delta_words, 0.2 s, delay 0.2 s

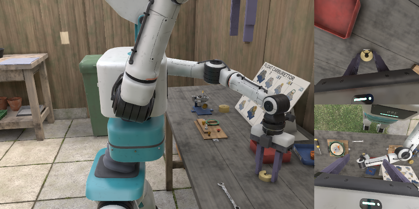R 241 95 828, 0 100 0, -1 0 100, 128. L 367 570 815, 0 100 1, 63 1 -78, 49. Base. Camera 1437, -1 35 94, 100 2 0

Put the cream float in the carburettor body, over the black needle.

R right 0 L up 4 tipaway 0 close 6 B500500500
